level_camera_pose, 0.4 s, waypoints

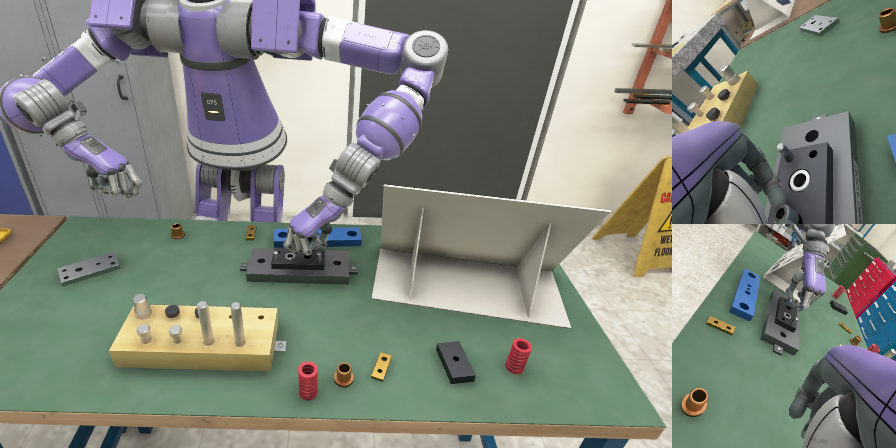R -449 489 832, 0 100 0, 96 0 -26, 26, tips 16 18 107, 16 75 108, 6 43 75, -10 40 66. L -43 586 775, 0 100 0, 87 0 49, 3, tips 17 -33 106, 19 -58 108, 6 -45 63, -10 -43 55. Base. Camera 632, 2 55 84, 100 -3 0
R388622458500600500596500474026t500500500i500500500m500500500r500500500 L489646444500600500587500549003t500500500i500500500m500500500r500500500 B500500500

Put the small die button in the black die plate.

L489648443497600494587506549000t500495497i501508496
